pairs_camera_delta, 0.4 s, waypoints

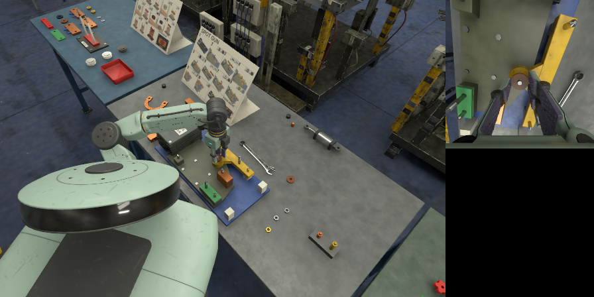R -20 28 1147, 0 61 79, 59 -64 49, 32. Base. Camera 1005, 0 -62 -79

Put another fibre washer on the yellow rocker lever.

position x=+0 y=+6 z=+8 rotation rx=+0.0 ry=+0.1 rz=-0.1 grip=-10 | base forward=+0 left=+0 turn_left=+0.0
